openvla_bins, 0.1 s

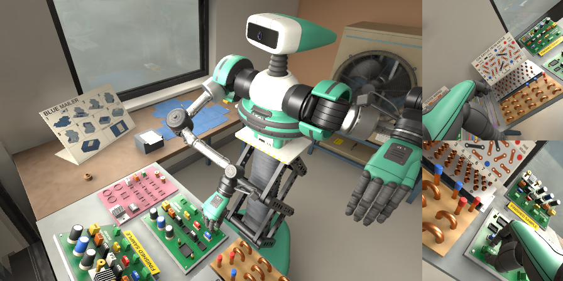R 16 317 859, -2 83 56, -71 39 -59, 2, tips 15 35 125, 16 60 126, 7 43 69, -10 41 61, -22 40 55. L 327 121 510, -1 82 58, 73 -39 56, 96, tips 15 12 123, 21 -106 124, 4 -106 125, -13 -107 122, -28 -104 102. Base. Camera 783, 0 -82 -57

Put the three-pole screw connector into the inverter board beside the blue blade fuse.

128 128 128 128 128 128 5 128 126 128 128 130 128 128 128 128 128 128 128 128 128 128 128 128 128 128 128 128 255 128 128 128 128 128 128 128 128 128 128 128 128 128 128 128 128 128 128
